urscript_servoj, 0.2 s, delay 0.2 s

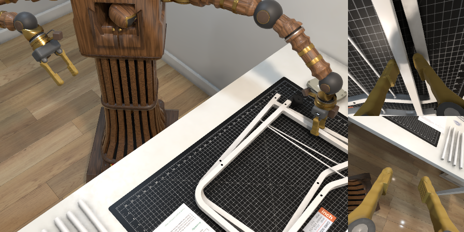R joints 68 72 113 146 68 50 19, 371 -138 968, 46 61 -65, 84 -54 9, 49. L joints 106 59 4 40 -20 -53 3, 398 739 792, 8 8 -99, -77 64 -1, 27. Torso joints 344. Camera 1299 252 1878, -65 -2 -76, -5 100 1
servoj([1.1888, 1.2650, 1.9671, 2.5534, 1.1817, 0.8710, 0.3311]) # right
rq_move(129) # right
servoj([1.8569, 1.0378, 0.0687, 0.7041, -0.3489, -0.9227, 0.0480]) # left
rq_move(186) # left
set_torso([0.344])

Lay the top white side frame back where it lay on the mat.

servoj([1.1887, 1.2648, 1.9669, 2.5727, 1.1818, 0.8709, 0.3307]) # right
servoj([2.1183, 1.0473, -0.0856, 0.8455, -0.4415, -0.9329, 0.1039]) # left
rq_move(158) # left
